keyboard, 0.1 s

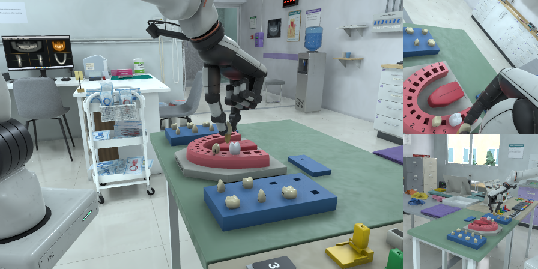R 56 172 653, 2 100 -2, 71 0 71, 2, tips 21 49 176, 23 82 178, 9 63 89, -14 60 80, -31 59 73. Base. Camera 301, -1 28 96, 100 2 0

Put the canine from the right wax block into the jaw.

> a10 w11 q4 x2
